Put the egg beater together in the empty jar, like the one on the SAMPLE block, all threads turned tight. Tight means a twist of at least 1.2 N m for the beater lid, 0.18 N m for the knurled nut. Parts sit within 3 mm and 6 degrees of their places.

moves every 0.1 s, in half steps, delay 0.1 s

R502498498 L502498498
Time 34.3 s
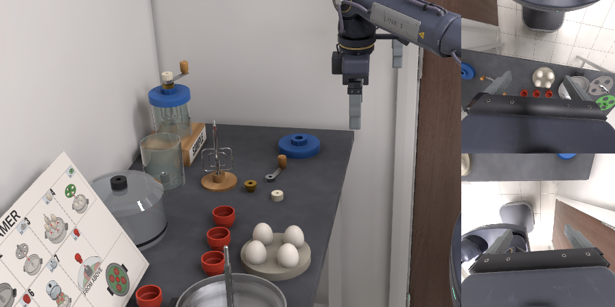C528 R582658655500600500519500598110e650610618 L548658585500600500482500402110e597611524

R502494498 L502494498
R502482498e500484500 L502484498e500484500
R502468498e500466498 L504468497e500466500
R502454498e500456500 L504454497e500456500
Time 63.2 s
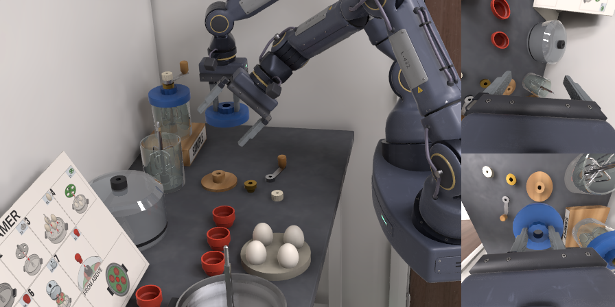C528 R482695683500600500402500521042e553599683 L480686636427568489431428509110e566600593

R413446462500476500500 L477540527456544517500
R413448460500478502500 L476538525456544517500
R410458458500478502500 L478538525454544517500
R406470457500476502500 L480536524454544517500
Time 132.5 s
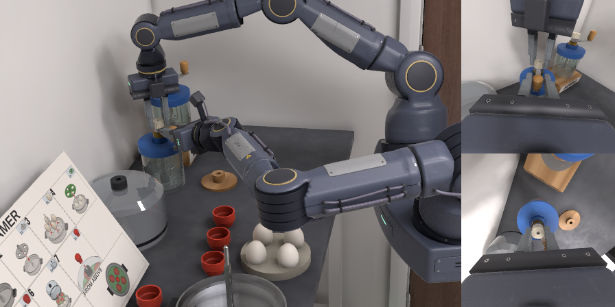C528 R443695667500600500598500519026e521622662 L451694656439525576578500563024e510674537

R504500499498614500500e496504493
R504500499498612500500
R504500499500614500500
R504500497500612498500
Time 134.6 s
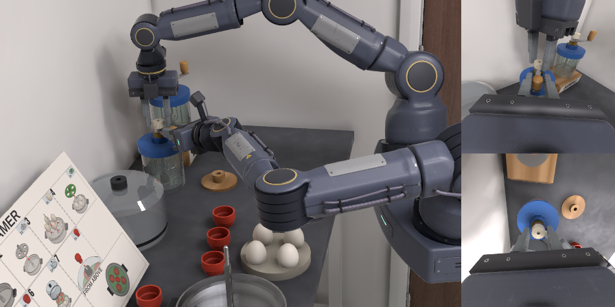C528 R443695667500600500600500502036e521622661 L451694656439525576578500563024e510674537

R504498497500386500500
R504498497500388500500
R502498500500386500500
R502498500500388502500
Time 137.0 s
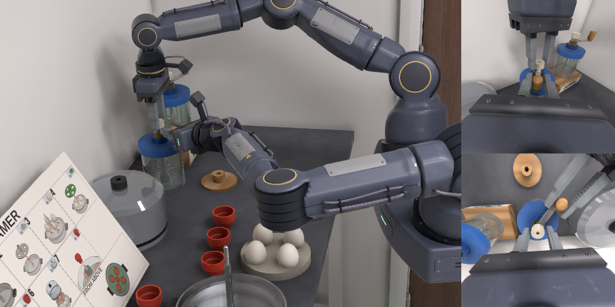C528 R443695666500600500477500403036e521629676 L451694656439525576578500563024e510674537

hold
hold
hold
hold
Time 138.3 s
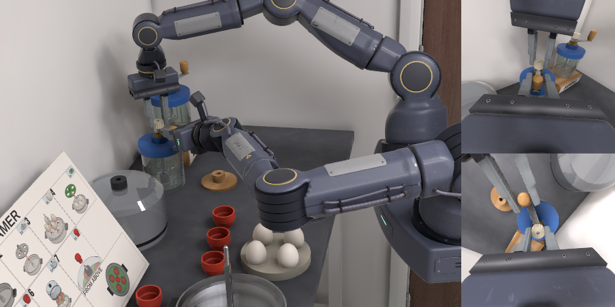C528 R443695667499600499404499472026e522626674 L451694656439525576578500563024e510674537

R504500499500612498500
R504500499500612498500
R504500497500614498500
R504500497500614498500
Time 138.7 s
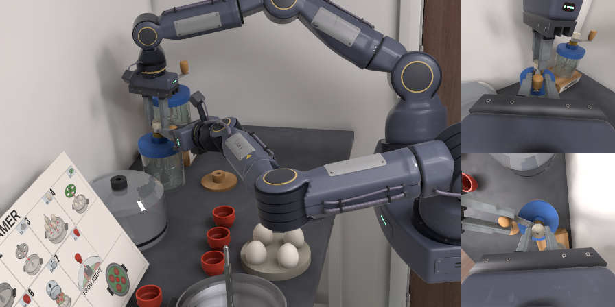C528 R443695667499600500414499552026e522625672 L451694656439525576578500563024e510674537

R504500497498614498500
R504500497498616498500
R504500497498614498500
R504500497498614498500
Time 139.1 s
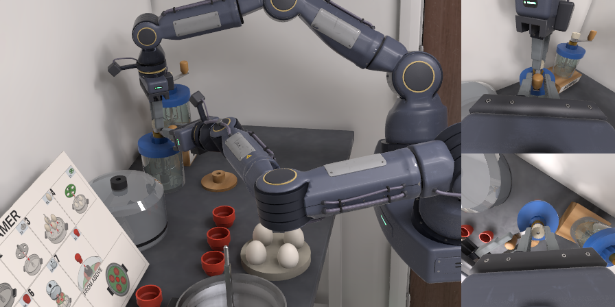C528 R443695667499600500471500596026e522624669 L451694656439525576578500563024e510674537

R504500497498614498500
R503500495498612498500
R503500495498612498500
R503500495498612500500
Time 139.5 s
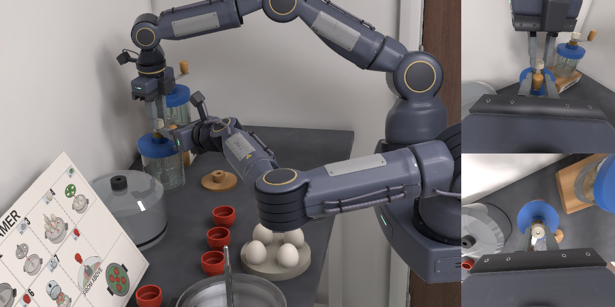C528 R443695667500600501560500580026e521623665 L451694656439525576578500563024e510674537

R504500497498612500500
R504500497498612500500
R502500498498614500500
R502500498498614500500
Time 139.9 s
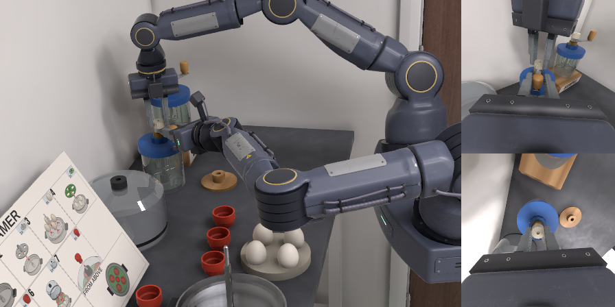C528 R443695667500600500600500509026e521622662 L451694656439525576578500563024e510674537

R502500498500612500500
R502500500500612500500
R502500500500612500500
R504500499500616500500
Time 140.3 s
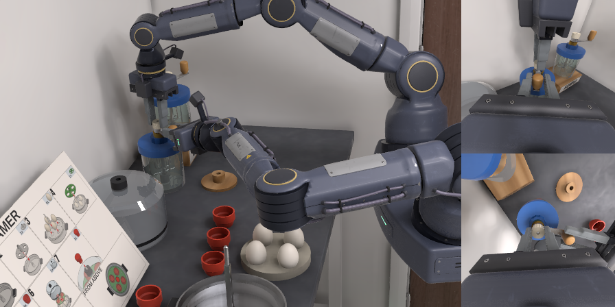C528 R443695667500600499574500432026e520622658 L451694656439525576578500563024e510674537

R504500499500606500510
R504500499500568500509e495506497
R504500499500524498500
hold
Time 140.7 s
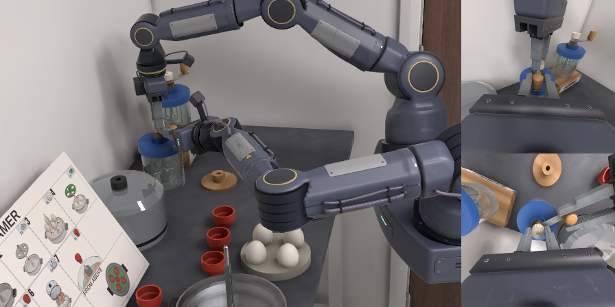C528 R443695667499600500523500403026e521622656 L451694656439524576578500563024e510674537

hold
R504500497500500500500
hold
hold
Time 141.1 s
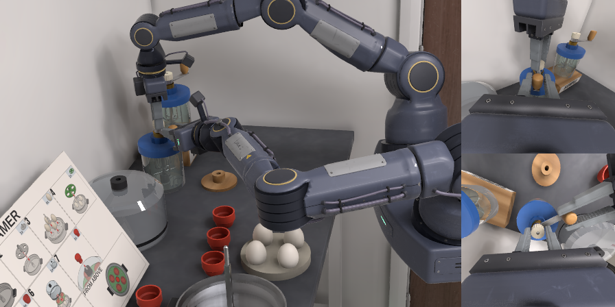C528 R443695666500600500521500402035e520622656 L451694656439525576578500563024e510674537

hold
hold
R502498500500454500500
R502498500500406500500
R504498499500388502500
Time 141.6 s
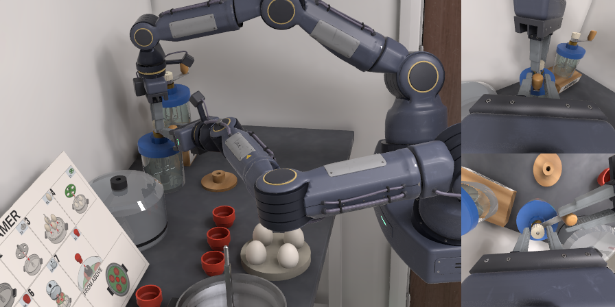C528 R443696666500600499534499406035e520622657 L451694656439525576578500563024e510674537

R504498499500386502500
R504498499500386500500
R502498500500386500500
R502498498500388502500
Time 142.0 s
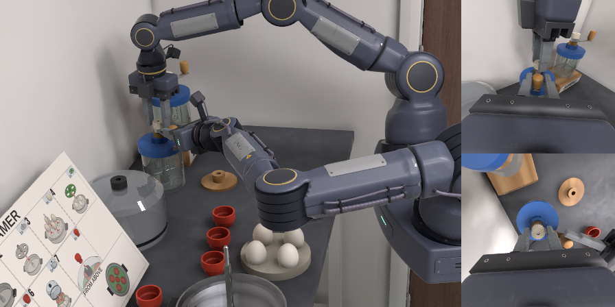C528 R443696667500600499588500452035e521622660 L451694656439524576578500563024e510674537

R502498500500388502500
R504498499500388500500
R504498499500388500500
R504498499500386500500
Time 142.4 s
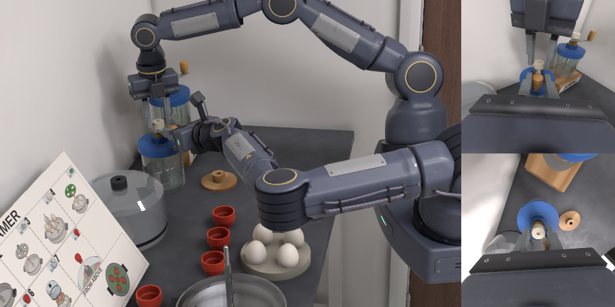C528 R443695667500600499591500541035e521623663 L451694656439525576578500563024e510674537

R502498498500386502500
R502498498500386502500
R504498499502386502500
R504498499502388500500
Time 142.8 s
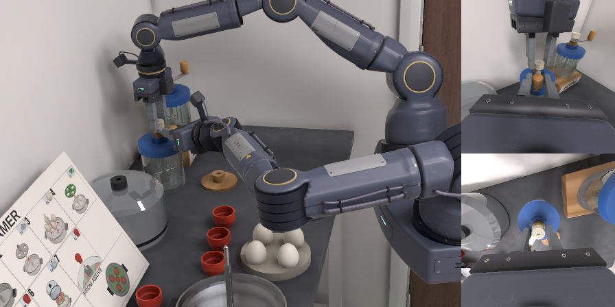C528 R443695667500600499529501596035e521624666 L451694656439525576578500563024e510674537

R502498500500386500500
R502498500500388500500
R504498497500388502500
R504498497500388502500
